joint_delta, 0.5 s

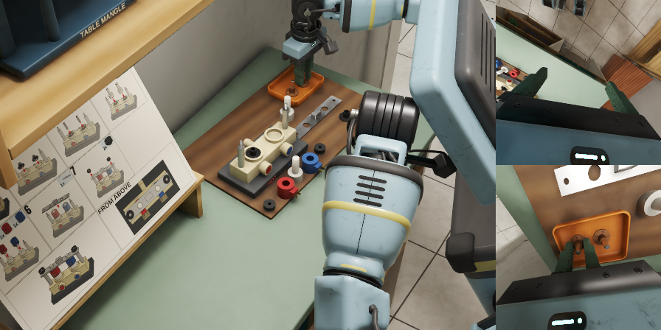R joints 128 64 -98 76 -87 89 -144, 555 -500 33, 0 -1 -100, 40 92 -1, 20. L joints 150 37 -67 115 131 -113 92, 331 155 301, 0 0 -100, 0 100 0, 110. Torso joints 345. Base. Camera 320 846 1110, 19 -68 -71, -97 -26 -1

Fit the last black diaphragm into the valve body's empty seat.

R515501495503504511500504 L496502499504498503500500 T503 B500500500
